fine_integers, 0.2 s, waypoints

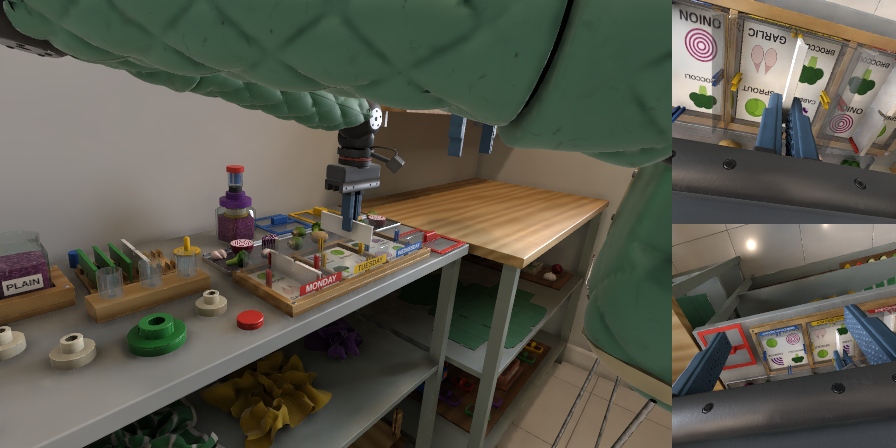R 410 -60 1110, 0 0 -100, 0 100 0, 110. L 597 30 939, 0 1 -100, 0 100 1, 6. Base. Camera 112 603 1164, 65 -71 -29, -72 -69 6
41040,-5999,110965,2,-31396,20,11000,59699,2994,93909,3,-31410,-86,576,0,0,0

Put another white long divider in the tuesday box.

41035,-5985,110968,3,-31408,38,11000,59679,3040,93778,2,-31411,-81,0,5,2,4
